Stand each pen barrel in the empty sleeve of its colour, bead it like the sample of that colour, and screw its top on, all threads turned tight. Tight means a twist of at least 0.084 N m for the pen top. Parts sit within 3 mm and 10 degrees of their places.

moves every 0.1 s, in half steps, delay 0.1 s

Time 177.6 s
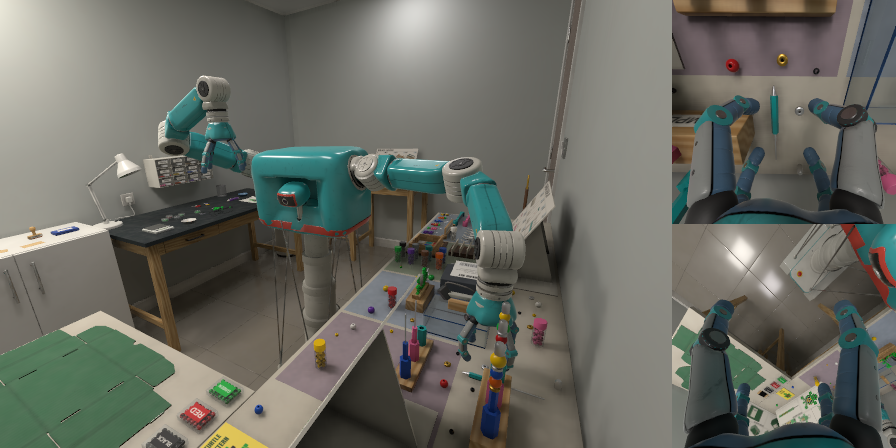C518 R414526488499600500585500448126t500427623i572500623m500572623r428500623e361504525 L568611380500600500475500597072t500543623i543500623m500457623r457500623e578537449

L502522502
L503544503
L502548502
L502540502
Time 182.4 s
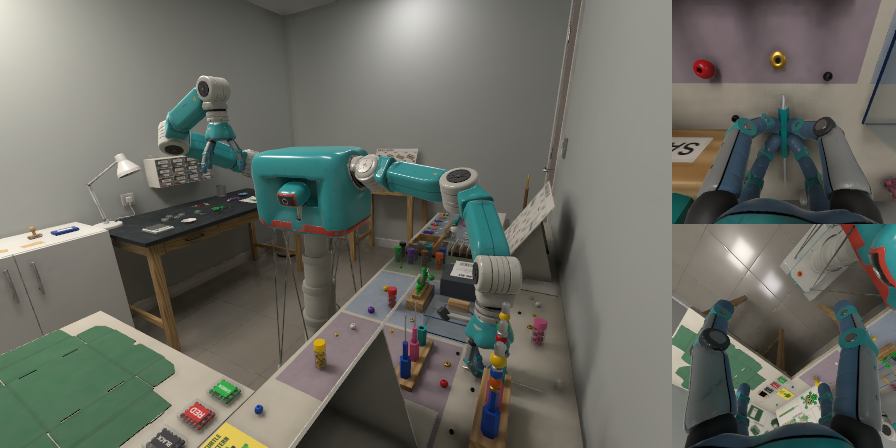C518 R414526488499600500585500448126t500427623i572500623m500572623r428500623e361504525 L569623380500600500475500597012t500513622i513500622m500487622r486500622e576544447

L500486500
L499474504500498500500
L495464513
L483452526500494500500
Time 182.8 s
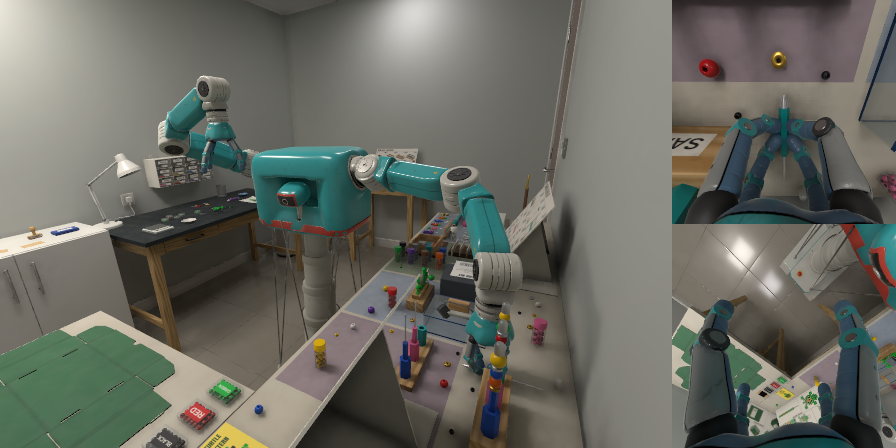C518 R414526488499600500585500448126t500427623i572500623m500572623r428500623e361504525 L569621380500600500475500597011t500512622i512500622m500488622r488500622e577542448

L472442543500486500500
L465434555500480502500
L460428562500478502500
L452432563502478500500
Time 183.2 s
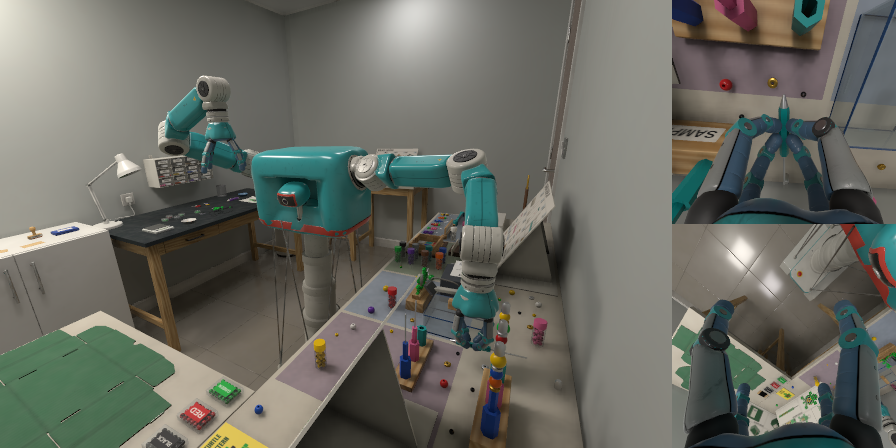C518 R414526488499600500585500448126t500427623i572500623m500572623r428500623e361504525 L563609388500600500466500594011t500512622i512500622m500488622r488500622e583531454

L442440562502478500500
L430452556500478502500
L419466552500478502500
L411484543502478502500
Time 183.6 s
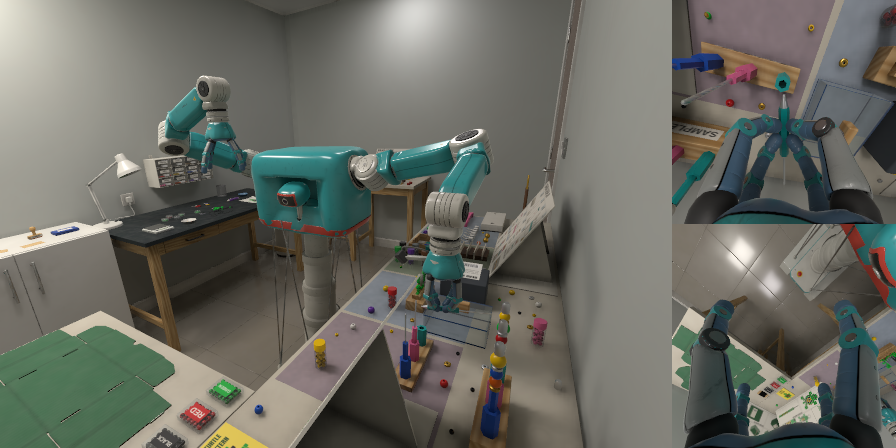C518 R414526488499600500585500448126t500427623i572500623m500572623r428500623e361504525 L552597400501600500452501588011t500512622i512500622m500488622r488500622e586520460

L405504535502478502500
L405524522502478500500e470540455
L408540509502478500500
L414552498500478502500
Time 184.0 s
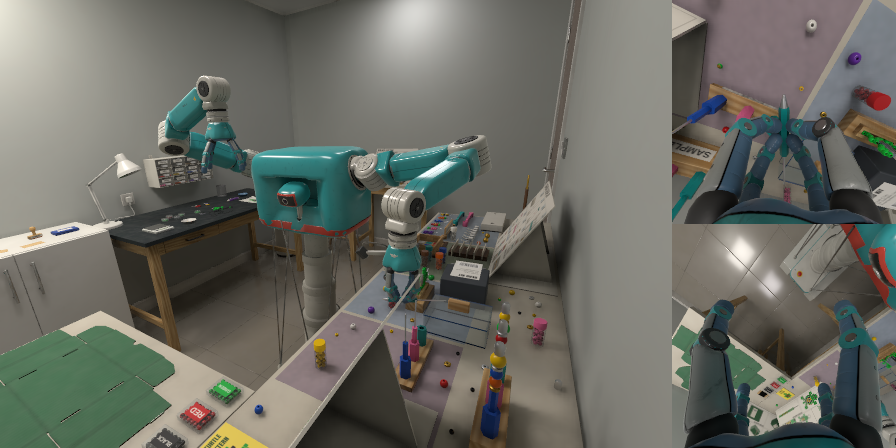C518 R414526488499600500585500448126t500427623i572500623m500572623r428500623e361504525 L529597409501600500436500577011t500512622i512500622m500488622r488500622e582525454

L422564490500478502500
L430566486500478500500
L435562485500480500500
L448554488498484500500
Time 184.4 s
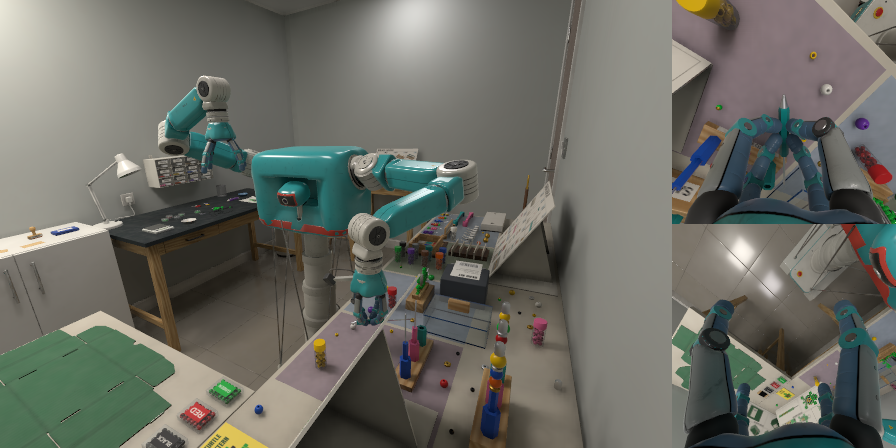C518 R414526488499600500585500448126t500427623i572500623m500572623r428500623e361504525 L513609407500600501426499567011t500512622i512500622m500488622r488500622e571539443

L466544493498488500500
L481532498
L494522499
L500512500
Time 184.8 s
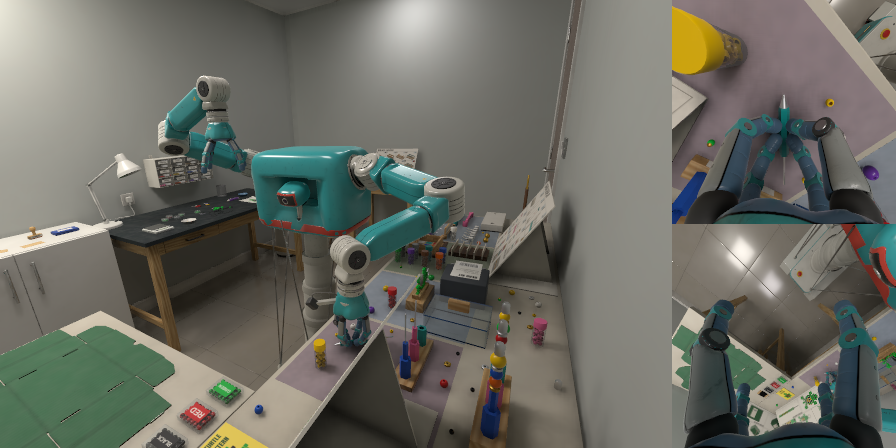C518 R414526488499600500585500448126t500427623i572500623m500572623r428500623e361504525 L503621405500600501419500558011t500512622i512500622m500488622r488500622e563548439

L502504502
Li496501499r505501498
hold
hold
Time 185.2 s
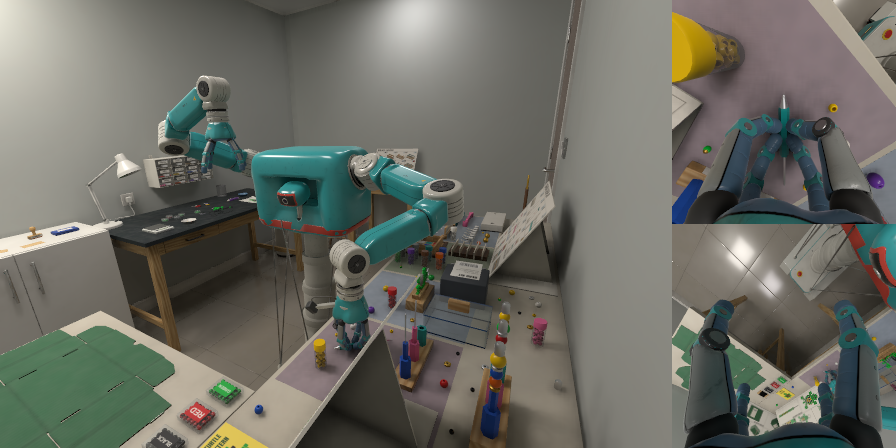C518 R414526488499600500585500448126t500427623i572500623m500572623r428500623e361504525 L503623405500600500419500558011t500512622i512500622m500488622r488500622e563549439

Lt500498499i498500499m500503499r503500499
Lt500501500i500500499m500501500r501500500
Lt500502500i502500500m500498500r498500500
Lt500503500i503500500m500497500r497500500
Lt500504500i504500500m500496500r496500500
Lt500506501i506500501m500493501r494500501
Lt500506501i508500501m500492501r493500501
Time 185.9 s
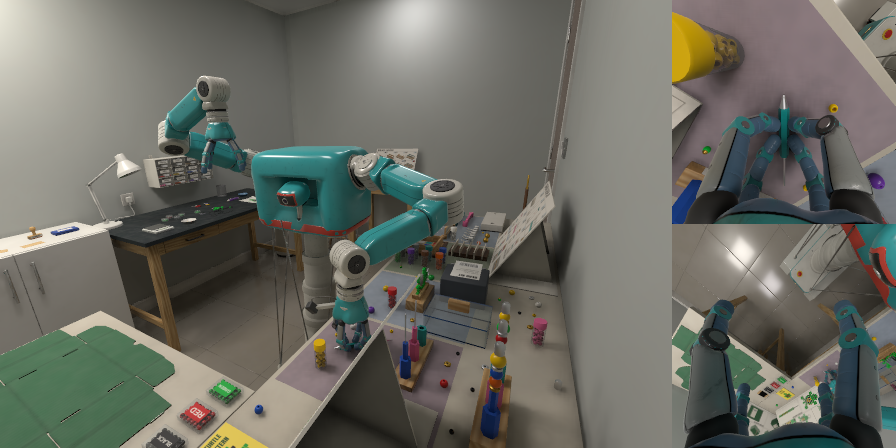C518 R414526488500600500585500448126t500427623i572500623m500572623r428500623e361504525 L503623405500600500419500558018t500516622i515500621m500485622r485500622e563549439

Li506500501m500493501r493500501
Lt500504501i503500501r494500501
Lm500497501r495500501
hold
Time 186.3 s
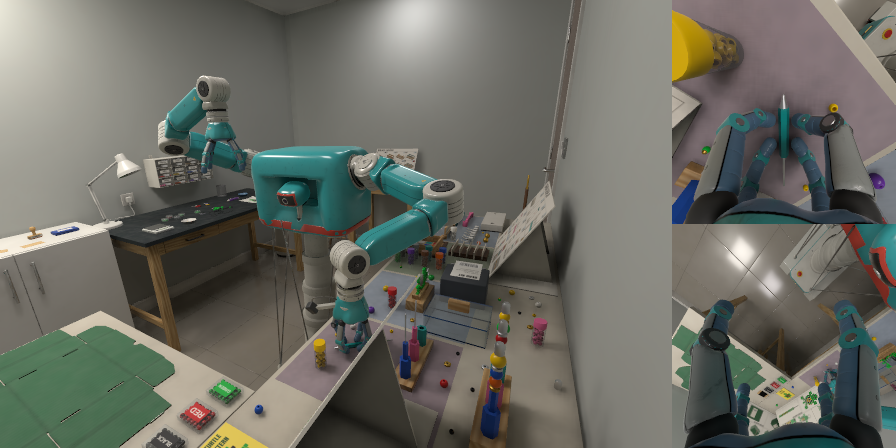C518 R414526488499600500585500448126t500427623i572500623m500572623r428500623e361504525 L503623405500600500419500558030t500521623i521500623m500478623r478500623e563549439

Lr497500501
Lt500498499i497500499m500502499r502500499
Lt500494498i492500497m500508497r508500497
hold
L500486500498500502500t500502501i503500501m500498501r499500501
L502468502499500504500
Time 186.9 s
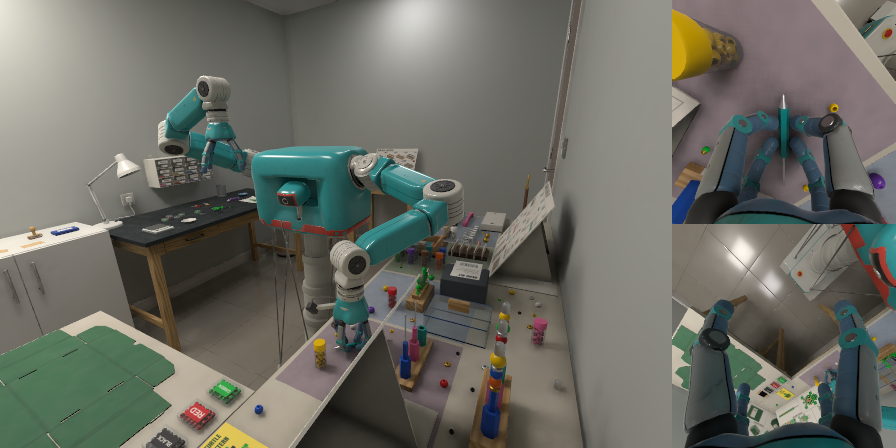C518 R414526488499600500585500448126t500427623i572500623m500572623r428500623e361504525 L503623405500600500419500558020t500517622i516500621m500483621r483500621e563549439

L506462501499500513500
L507472503497500525500
L509480502495500532500
L511482502495500532500
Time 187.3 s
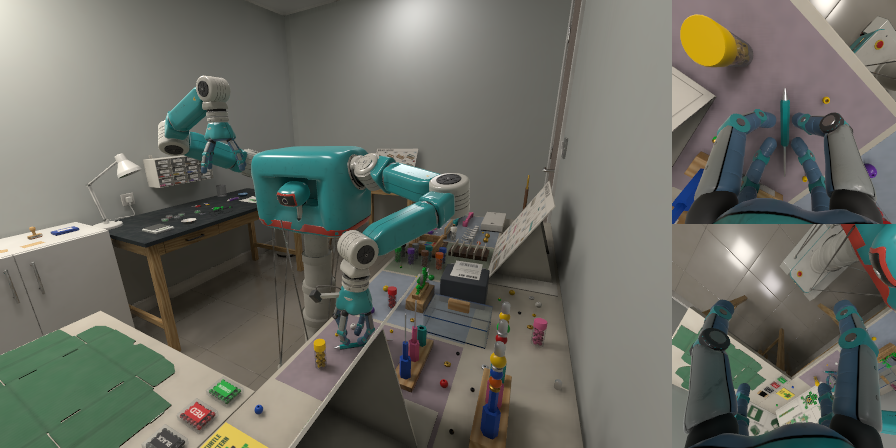C518 R414526488500600500585500448126t500427623i572500623m500572623r428500623e361504525 L503617405490599499419492558029t500521623i521500623m500479623r479500623e568545442

L511482504495500532500
L511482504495500534500
L511482502495500534500
L511484502495500534500
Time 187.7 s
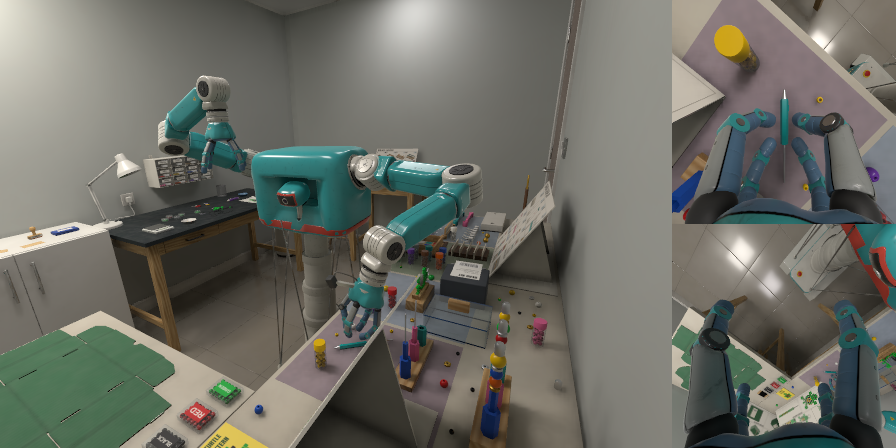C518 R414526488500600500585500448126t500427623i572500623m500572623r428500623e361504525 L505614405469595495422477559029t500521623i521500623m500478623r479500623e578540449

L511484502495500534500
L513484501495500532500
L513486501494500530500
Re500502500 L511488504496500529500e519496521
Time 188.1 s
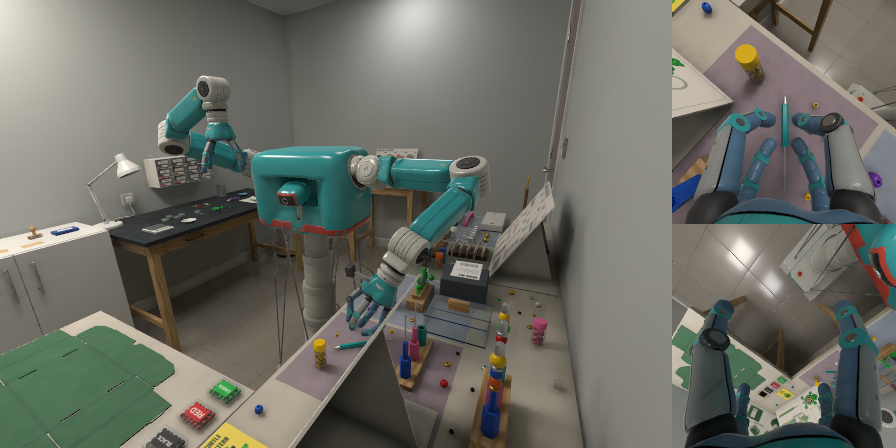C518 R414526488500600500585500448126t500427623i572500623m500572623r428500623e361504525 L506611405446583491430461560029t500521623i521500623m500478623r479500623e585537456

L513496501496500521500
L513508501498500511500
L507512503499500506500
L502506502
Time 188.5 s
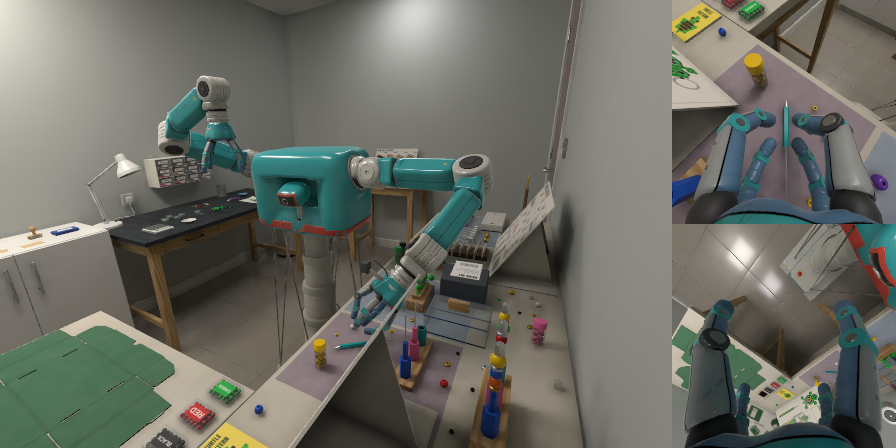C518 R414526488500600500585500448126t500427623i572500623m500572623r428500623e361504525 L509610405431572489439451561029t500521623i521500623m500478623r479500623e588537459

hold
hold
L500498502
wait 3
L497518503
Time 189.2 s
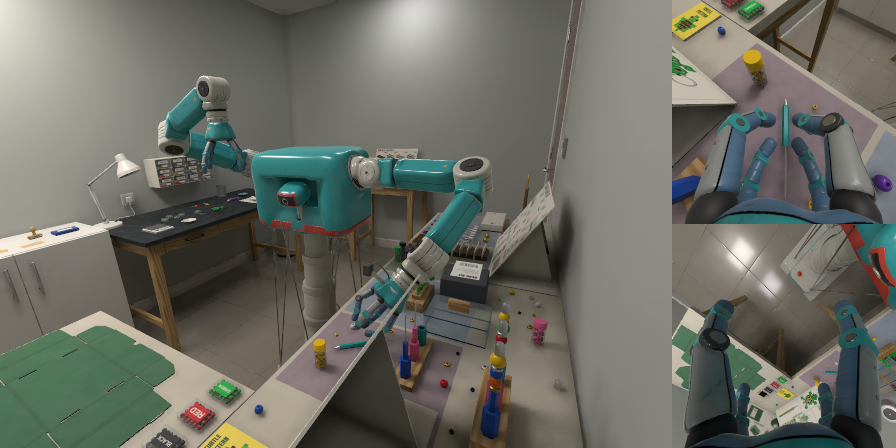C518 R414526488499600500585500448126t500427623i572500623m500572623r428500623e361504525 L509611406430571489439450562029t500521623i521500623m500478623r479500623e588539460

L495536505
L497538505
L498530502
L498522502
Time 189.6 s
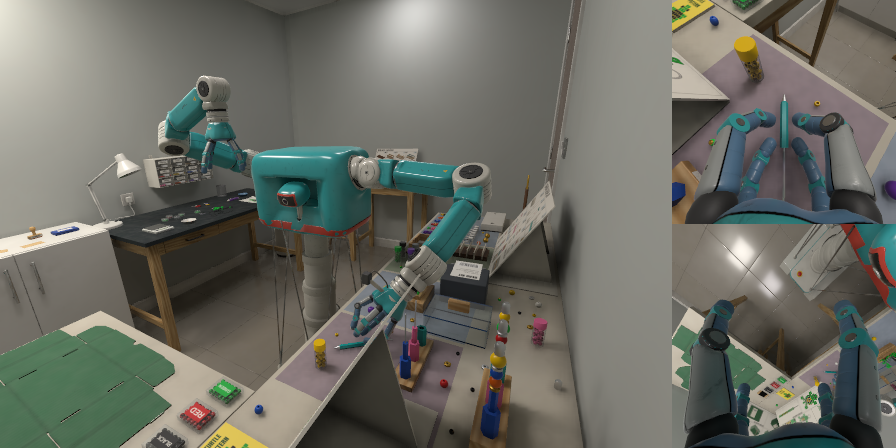C518 R414526488499600500585500448126t500427623i572500623m500572623r428500623e361504525 L508617406430571489439450562029t500521623i521500623m500478623r479500623e588543459

L500514502
hold
hold
Lt500496500i496500500m500503501r503500501
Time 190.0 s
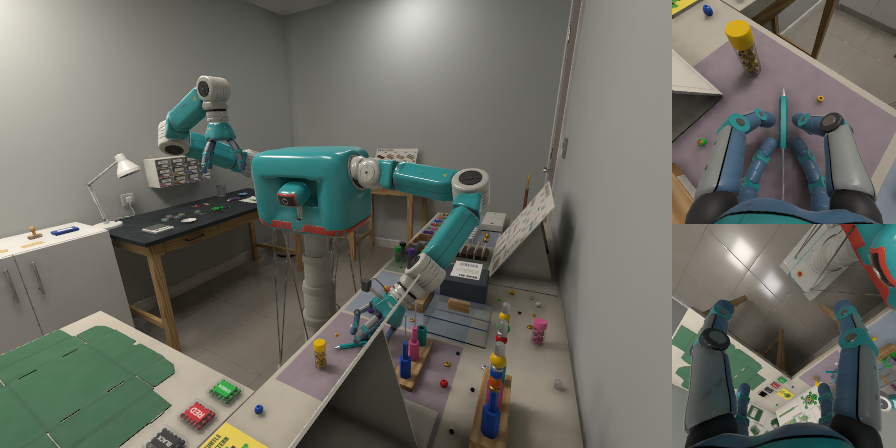C518 R414526488499600500585500448126t500427623i572500623m500572623r428500623e361504525 L508621406430571489439450562029t500521623i521500623m500479622r479500622e587546459

Lt500495500
Lt500495500i495500500m500504500r504500500
L500498500t500495500i495500500m500505500r505500500
Lt500495500i495500500m500505500r505500500
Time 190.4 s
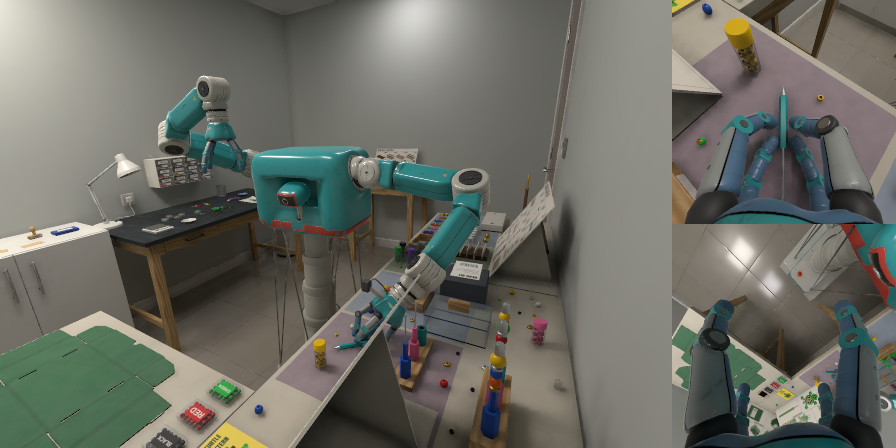C518 R414526488499600500585500448126t500427623i572500623m500572623r428500623e361504525 L508621406430571489439450562020t500516623i517500623m500482623r483500623e587546459

Lt500495500i495500500m500505500r505500500
Lt500495500i495500500m500505500r506500500
Lt500495500i495500500m500506500r506500500
Lt500495500i495500500m500507499r507500499
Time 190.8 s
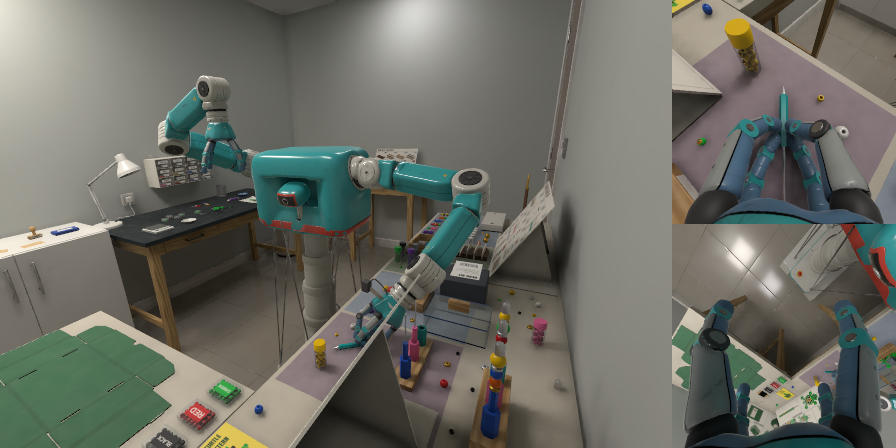C518 R414526488499600500585500448126t500427623i572500623m500572623r428500623e361504525 L508621406430571489439450562010t500510623i512500623m500486624r487500624e587547459

Lt500495500i495500500m500508499r508500499
Lt500495499i494500499m500509498r509500498
Lt500496499i494500499m500510498r509500498
Lt500495498i493500497m500511495r511500495
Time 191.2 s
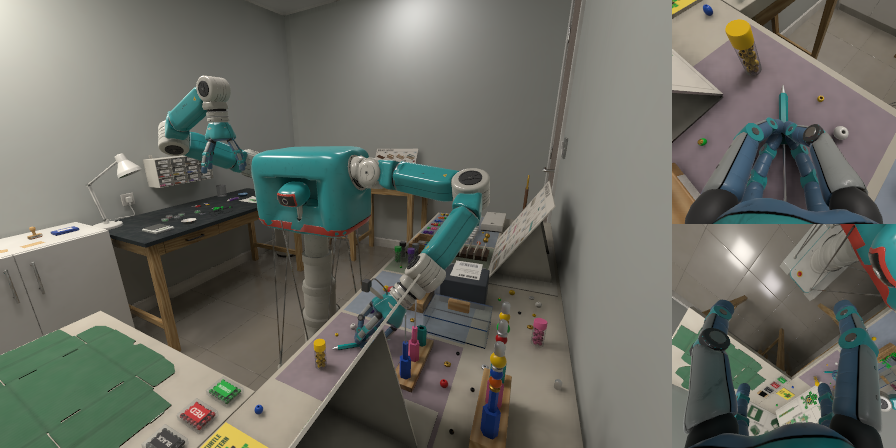C518 R414526488499600500585500448126t500427623i572500623m500572623r428500623e361504525 L508621406430571489439450562004t500506624i508500624m500488626r489500626e587546459

Lt500494497i492500496m500512494r512500494
Li492500496r512500494
Li492500496
hold
Lt500495497i493500496
L500488502
L500476502t500496497
L500460500
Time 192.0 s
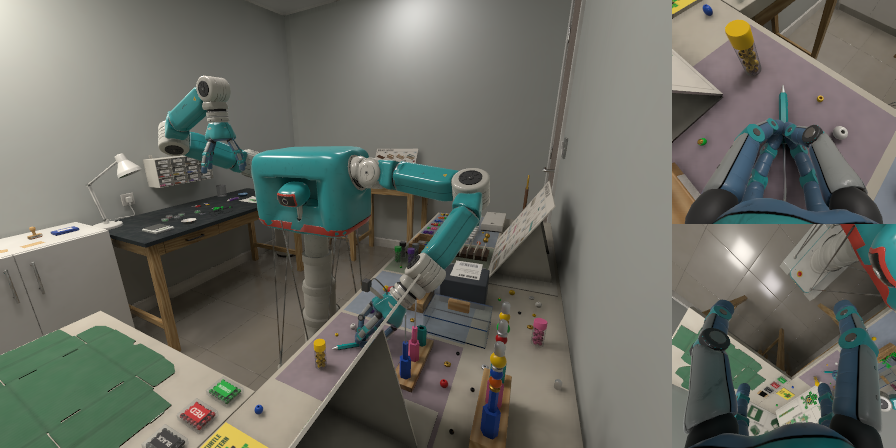C518 R414526488499600500585500448126t500427623i572500623m500572623r428500623e361504525 L508620406430571489439450562002t500505623i508500624m500489626r489500626e587546459

L502452500500498498500i494500496
L508450500502484491500
L513454501504468483500t500496498i494500497
L511464504506464480500i494500497
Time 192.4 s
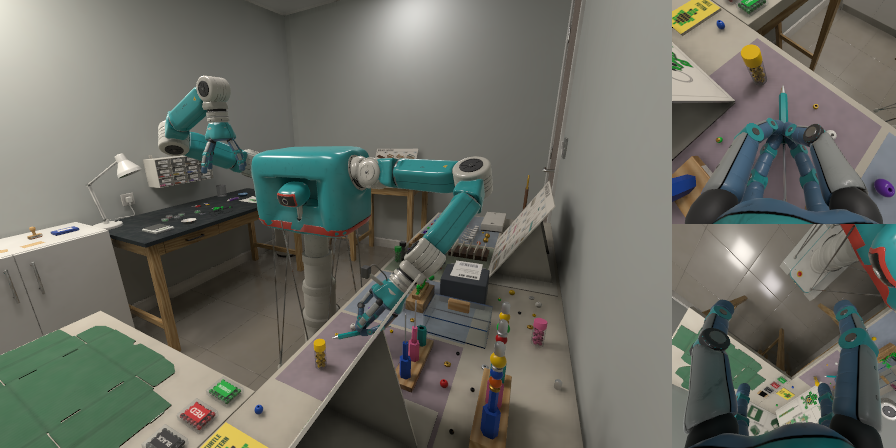C518 R414526488499600500585500448126t500427623i572500623m500572623r428500623e361504525 L509612406433573486435451558003t500505623i508500624m500489626r489500626e588536459

L509474502509464484500
L511480502509462484500i495500497
L513478501512456481500
L514472499516448478500t500497497
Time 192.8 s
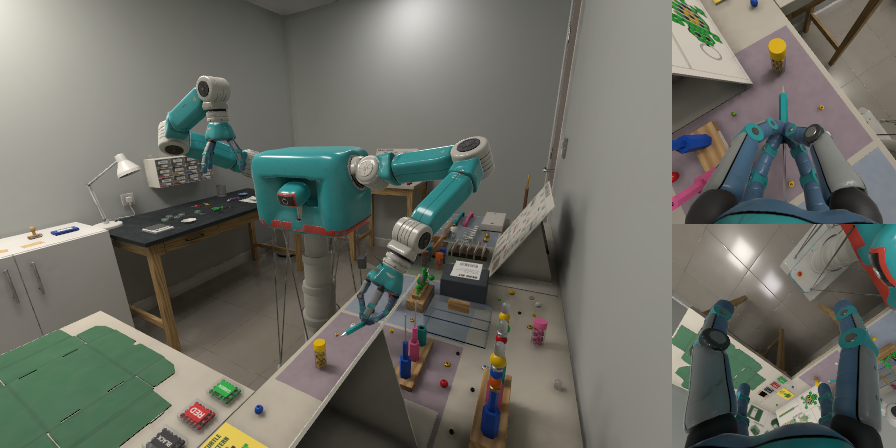C518 R414526488499600500585500448126t500427623i572500623m500572623r428500623e361504525 L512606406450582473415460535003t500505623i508500624m500489626r489500626e587525460

L514470497520444477500
L516472497522442479500t500497498
L516472499525442482500
L516472499525442484500
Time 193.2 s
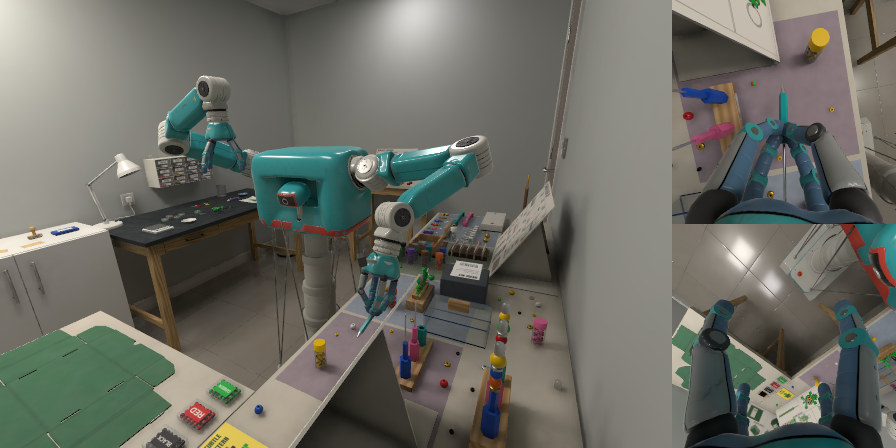C518 R414526488499600500585500448126t500427623i572500623m500572623r428500623e361504525 L516600405477593471404473492003t500505622i508500623m500489626r489500626e585525458

L516472499528442488500t500497498i496500498
L518472498529444492500e479506478
L520474498529444494500
L520474496530444496500
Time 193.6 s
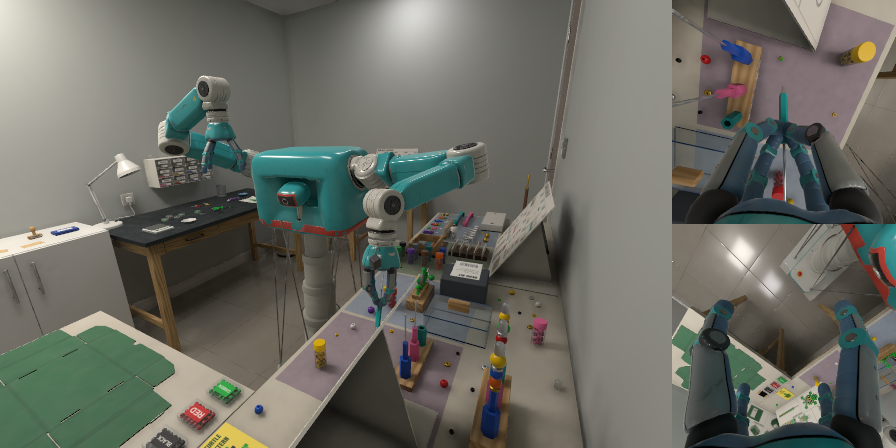C518 R414526488499600500585500448126t500427623i572500623m500572623r428500623e361504525 L520595405496599485416488447003t500505622i508500623m500489626r489500626e581527453

L520474496531444500500
L524476497531444504500
L526478497530444508500t500498498i496500498
L526478497529444510500
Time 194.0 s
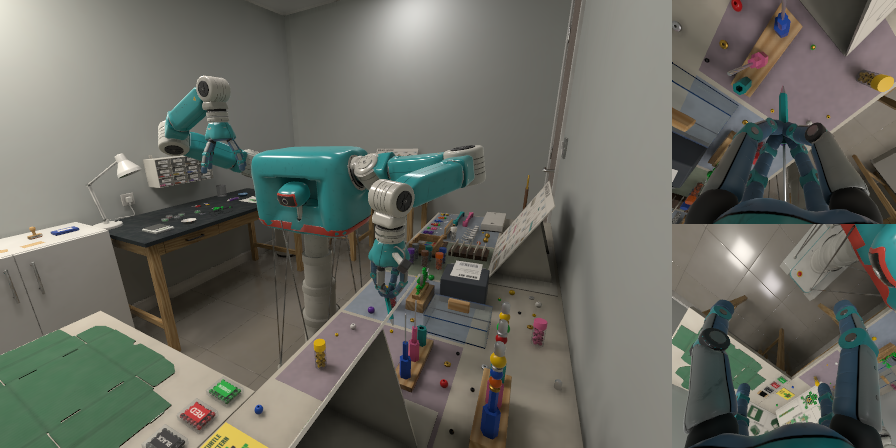C518 R414526488499600500585500448126t500427623i572500623m500572623r428500623e361504525 L524590405498600508447505416003t500505622i508500623m500489626r489500626e578529450

L530480496527444513500
L532484495526444515500i497500498
L532486497523444520500
L532488497521444522500
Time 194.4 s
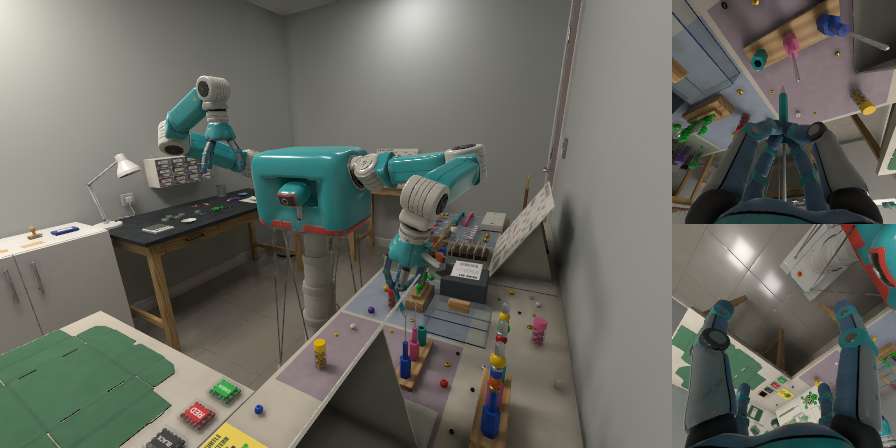C518 R414526488500600500585500448126t500427623i572500623m500572623r428500623e361504525 L530586404481595524486522403003t500506622i508500623m500489626r489500626e580528451

L534492497519444523500
L536498498516444525500
L536500498514444528500
L535502499510444529500
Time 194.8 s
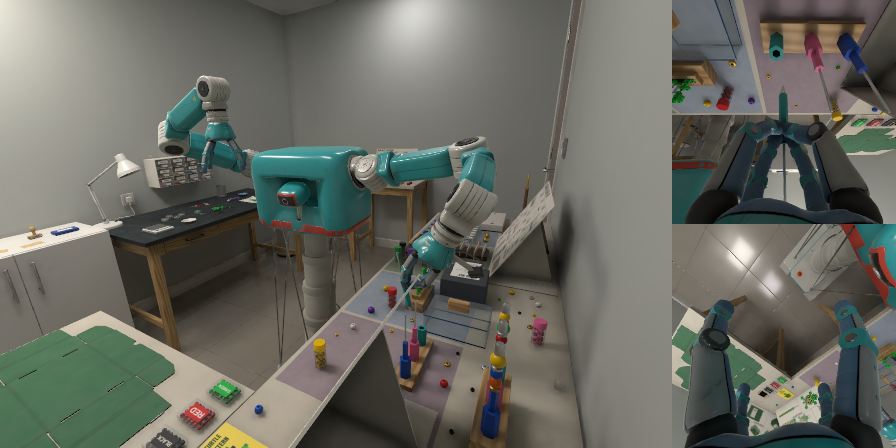C518 R414526488500600500585500448126t500427623i572500623m500572623r428500623e361504525 L537585403454586523522536410003t500506622i508500623m500489626r489500626e585524458

L531506500506448527500
L529508502505452525500
L527518500504468518500
L522528497499488506500
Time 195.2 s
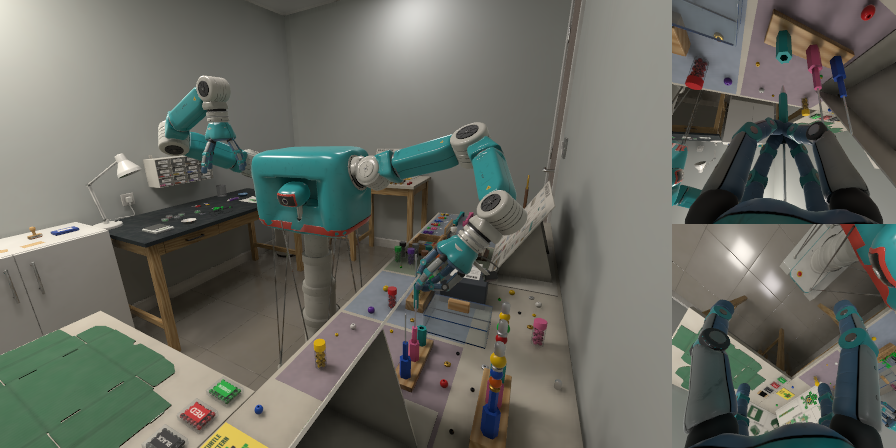C518 R414526488500600500585500448126t500427623i572500623m500572623r428500623e361504525 L542586403434574507545547424003t500506622i508500623m500489626r489500626e589517465

L514520497
L504506501500500500500
Li497500498
L500498502
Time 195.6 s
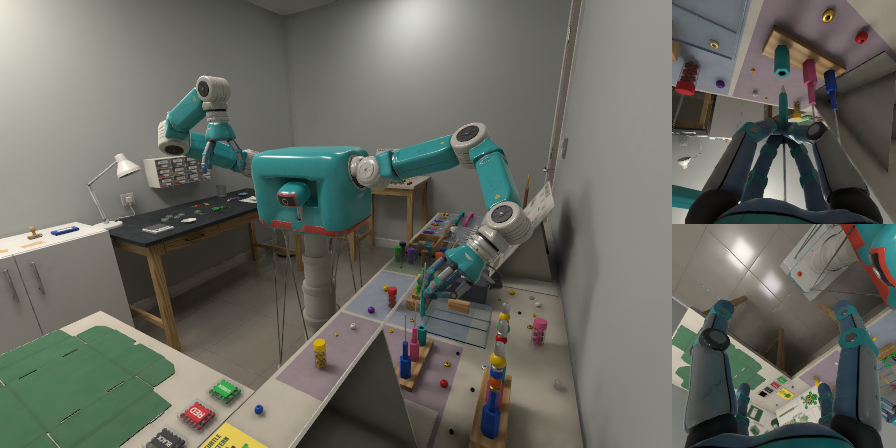C518 R414526488499600500585500448126t500427623i572500623m500572623r428500623e361504525 L546590402429571501549550429003t500506622i508500623m500489626r489500626e589518465

hold
Lt500498499
Li498500499
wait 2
L500510502498502500500
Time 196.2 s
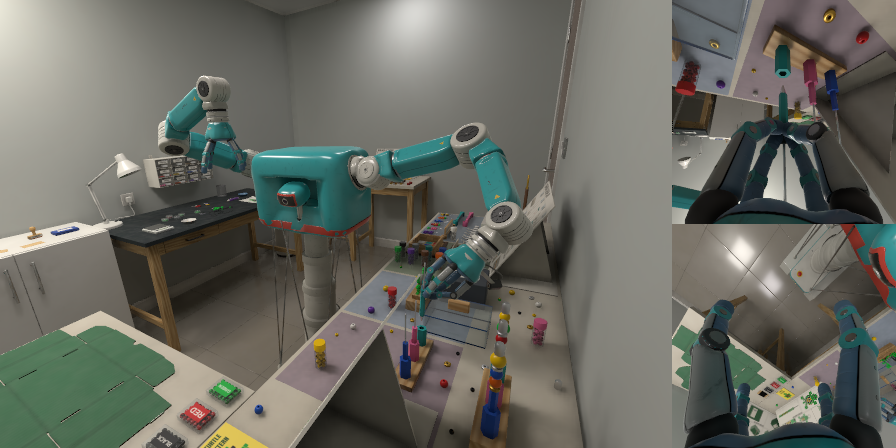C518 R414526488499600500585500448126t500427623i572500623m500572623r428500623e361504525 L546590402429571501549550429003t500506622i509500623m500489626r489500626e589518465

L501522504498504498500
L502522502
L502518502
L500516502
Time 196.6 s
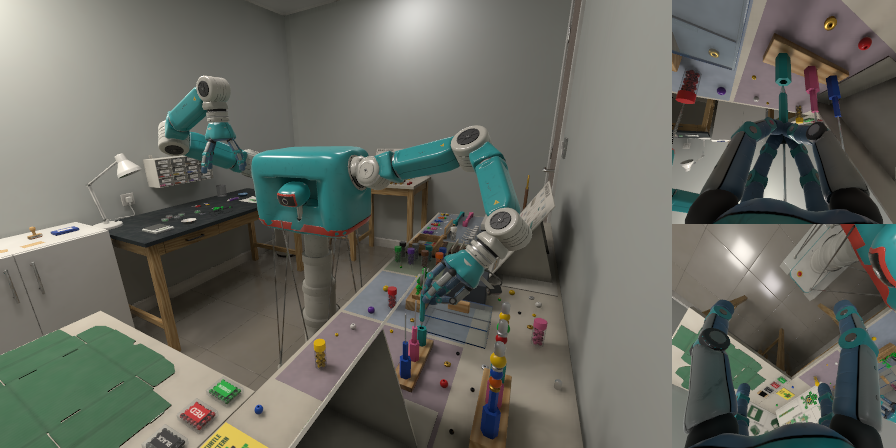C518 R414526488499600500585500448126t500427623i572500623m500572623r428500623e361504525 L546594402430571501548549428003t500506622i509500623m500489626r489500626e589520464

L500516500
L500518500
L500520502
L502520502
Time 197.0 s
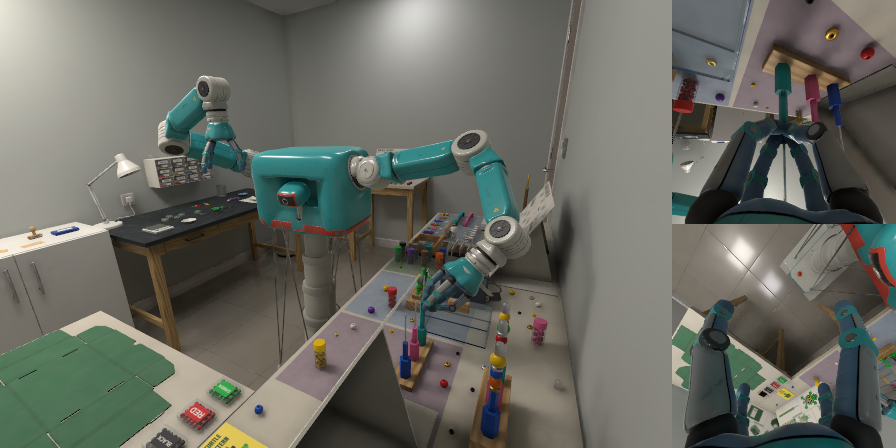C518 R414526488499600500585500448126t500427623i572500623m500572623r428500623e361504525 L546599402430571501548549428003t500506622i509500623m500489626r489500626e589523463

L502522502
L500522502
L500520502
L500510502
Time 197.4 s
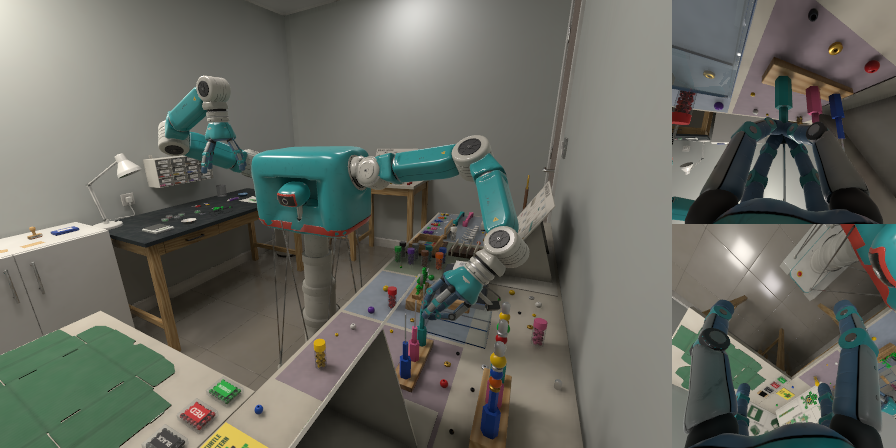C518 R414526488499600500585500448126t500427623i572500623m500572623r428500623e361504525 L546604402430571501548549428003t500506622i509500623m500489626r489500626e589526462

Lt500499498
hold
hold
Lt500498499
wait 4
Lt500500499i499500500m500510495r510500495
Lt500507501i506500501m500502496r502500496
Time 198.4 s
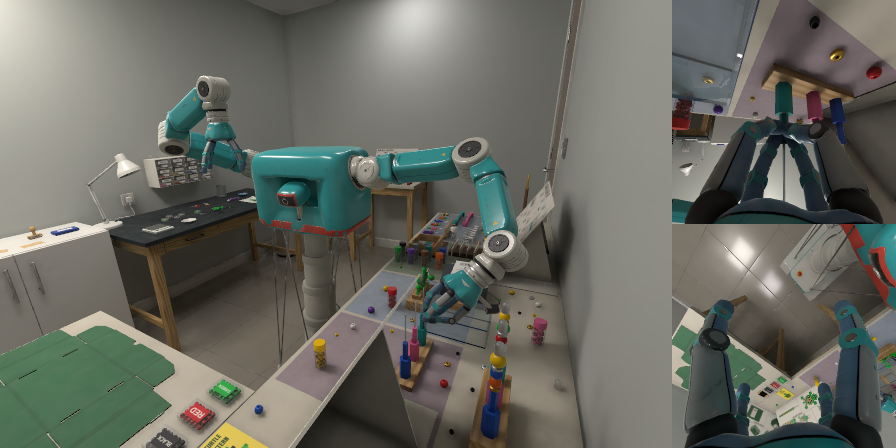C518 R414526488499600500585500448126t500427623i572500623m500572623r428500623e361504525 L546606403430571501549549428004t500506621i509500623m500489626r489500626e589527462

Lt500515501i514500501m500494497r494500497
Lt500515502i515500501m500492498r491500498
Li510500501m500492499r491500499
Lt500503501i504500500r494500500
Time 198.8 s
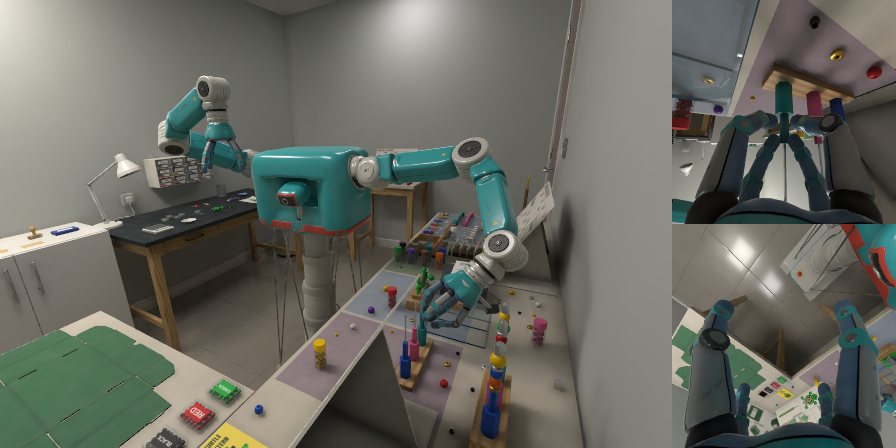C518 R414526488499600500585500448126t500427623i572500623m500572623r428500623e361504525 L546606403430571501548549428023t500520622i521500624m500484623r484500623e589527462

Lm500498500r498500500
Lt500499500i499500500
Lt500499500i499500500
Lt500499500
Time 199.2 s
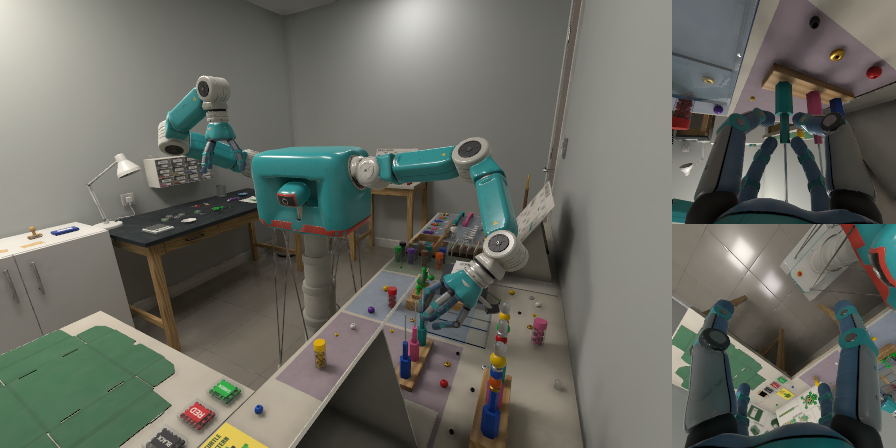C518 R414526488499600500585500448126t500427623i572500623m500572623r428500623e361504525 L546606403430571501548549428028t500522623i522500624m500480623r480500623e589527462

Lt500499500i499500500
L511486502t500501500m500499500r499500500
L527470500t500501500
L537456500t500501500
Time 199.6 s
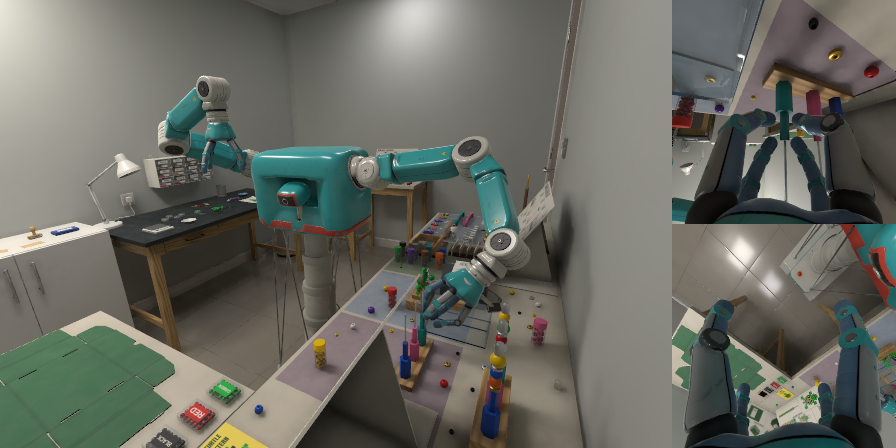C518 R414526488499600500585500448126t500427623i572500623m500572623r428500623e361504525 L548604403430571501549549428028t500521623i521500624m500480623r480500623e589526462

L537446500t500499500
L540446506500506498500
L548452516498518492500
L561472526497530486500
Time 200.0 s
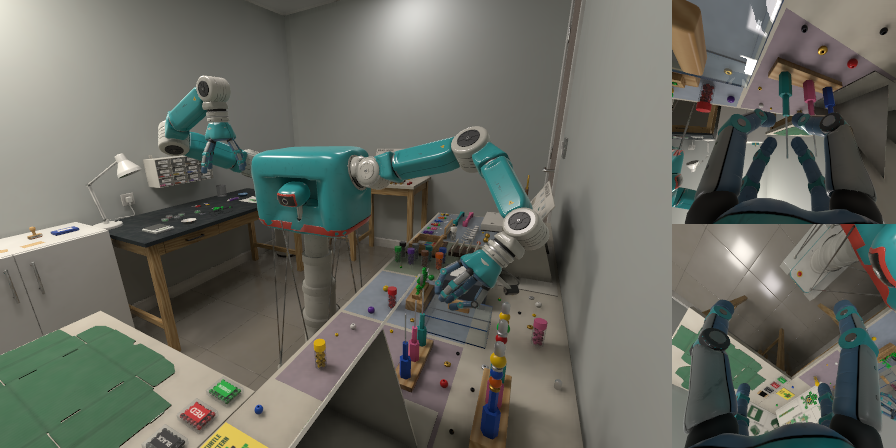C518 R414526488499600500585500448126t500427623i572500623m500572623r428500623e361504525 L557593403431572503547548426028t500521623i521500624m500479623r479500623e589520465

L570498532496544480500
L577516537495552477500
L577520537491554475500
L578520539489554478500
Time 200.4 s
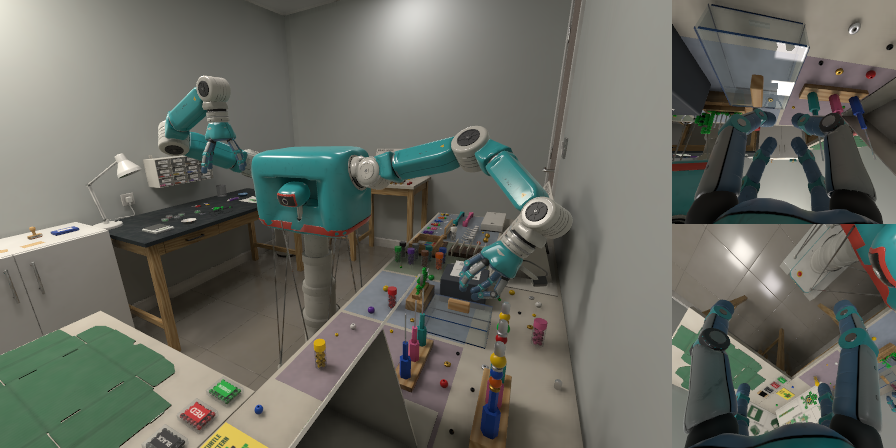C518 R414526488499600500585500448126t500427623i572500623m500572623r428500623e361504525 L573594411447582522525539412028t500521623i521500624m500479623r479500623e589520465

L578518539487554478500
L578520539483556479500
L578520541482556481500
L576518541480554484500
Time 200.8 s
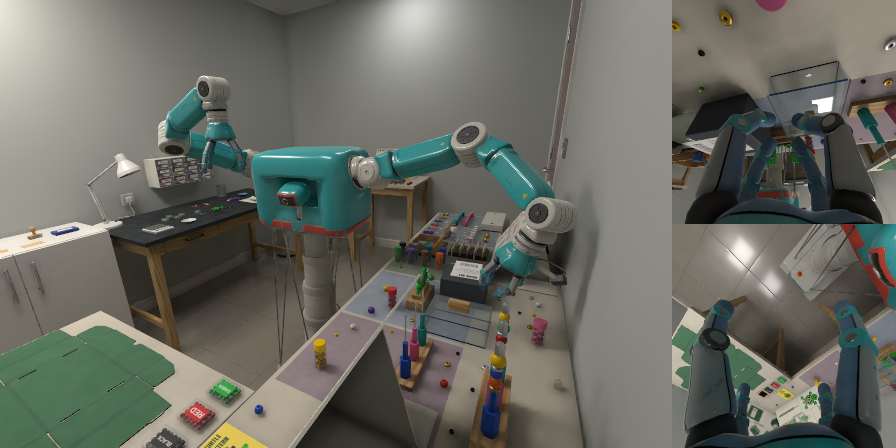C518 R414526488499600500585500448126t500427623i572500623m500572623r428500623e361504525 L591599420472592529491528404028t500521623i521500624m500479623r479500623e590517466

L578518541479554486500
L578520541477554489500
L578520541478554490500e501472522
L578518541476554493500
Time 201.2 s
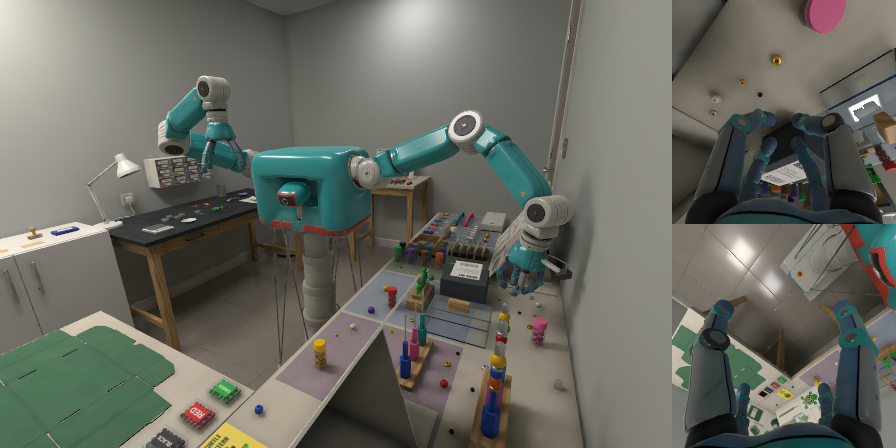C518 R414526488499600500585500448126t500427623i572500623m500572623r428500623e361504525 L609603429492597521454515412028t500521623i521500624m500479623r479500623e589509470

L578520541474554495500
L576522539477552497500
L569528534479546498500
L552532526485532499500
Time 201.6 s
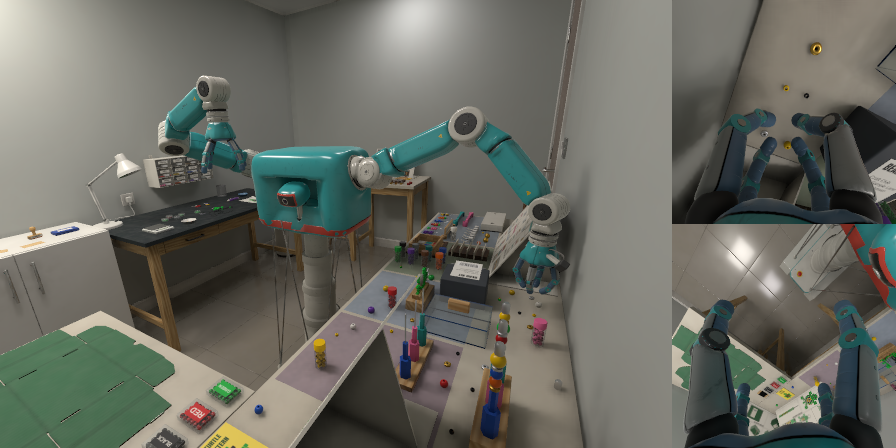C518 R414526488500600500585500448126t500427623i572500623m500572623r428500623e361504525 L625609437500600505424503435028t500521623i521500624m500479623r479500623e590506474

L532534516
L514524507498504500500
L505510503500502500500
hold
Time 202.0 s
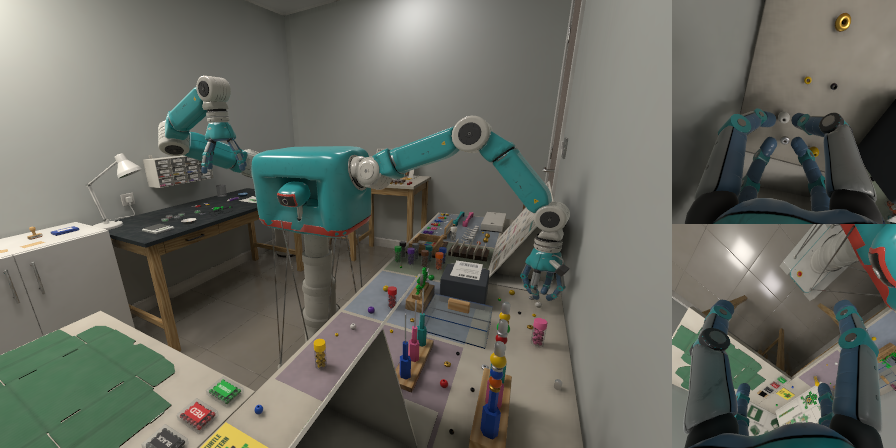C518 R414526488499600500585500448126t500427623i572500623m500572623r428500623e361504525 L632615440500600500418500443028t500521623i521500624m500479623r479500623e591511473

hold
hold
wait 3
L500514500
L498528498
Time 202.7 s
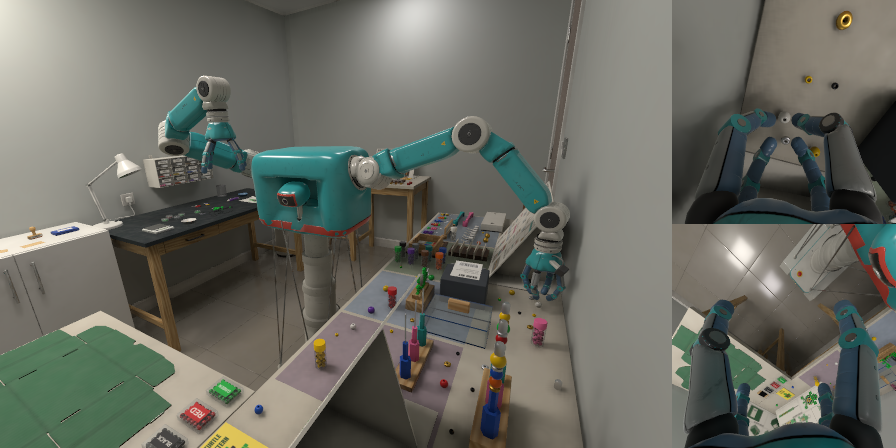C518 R414526488499600500585500448126t500427623i572500623m500572623r428500623e361504525 L632615440500600500418500443028t500521623i521500624m500479623r479500623e592511473

L498530498
L500522500
L502516500
L500512500
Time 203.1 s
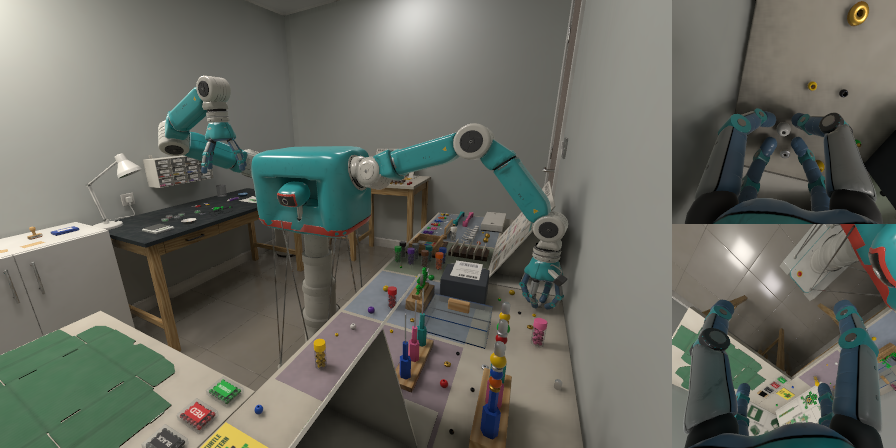C518 R414526488499600500585500448126t500427623i572500623m500572623r428500623e361504525 L631621440500600500418500443028t500521623i521500624m500479623r479500623e592516471

hold
hold
Lt500496500i494500500m500505500r505500500
hold
Lt500496500m500505500r505500500
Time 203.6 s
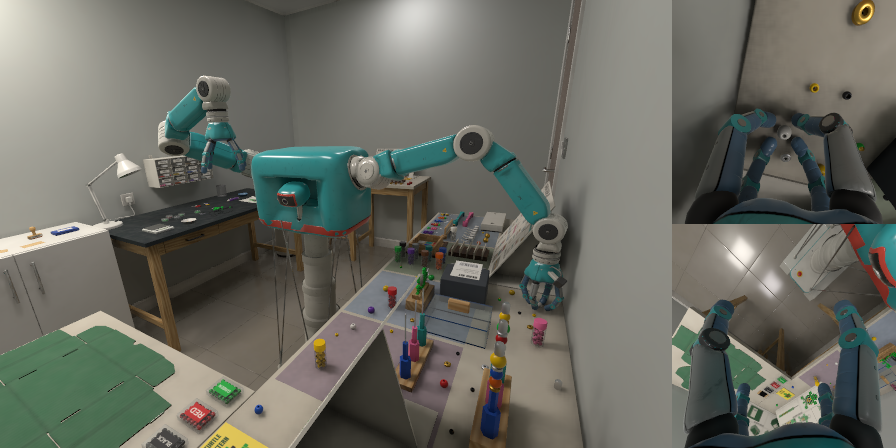C518 R414526488500600500585500448126t500427623i572500623m500572623r428500623e361504525 L632622440501600500418500443026t500520623i520500624m500480623r480500623e592517471

Lt500496500i494500499m500505500r505500500
Lt500496500i494500499m500505500r505500500
Lt500496500i494500500m500505500r505500500
Lt500495500i495500500m500505500r505500500
